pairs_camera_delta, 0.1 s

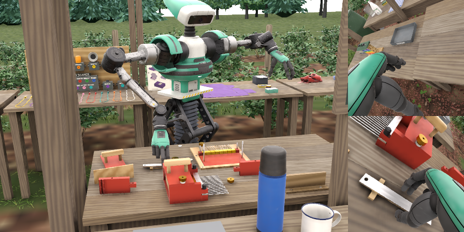R -38 198 1597, 3 96 28, 5 28 -96, 40, tips 15 19 124, 24 74 125, 6 74 125, -10 40 67, -21 39 60. L 560 -211 1933, 3 96 28, -71 -18 69, 96, tips 15 12 123, 21 -106 124, 4 -106 125, -13 -107 122, -28 -104 102. Base. Camera 1505, -3 -96 -28

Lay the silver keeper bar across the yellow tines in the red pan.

R: position x=+0 y=+4 z=+2 grip=-18 thumb thumb_x=+0 thumb_y=+12 thumb_z=+0 index index_x=+0 index_y=-11 index_z=+0 middle middle_x=+0 middle_y=-11 middle_z=+0 ring ring_x=+0 ring_y=+0 ring_z=+0 little little_x=+0 little_y=+0 little_z=+0 | L: position x=+0 y=+0 z=+0 | base forward=+0 left=+0 turn_left=+0.0
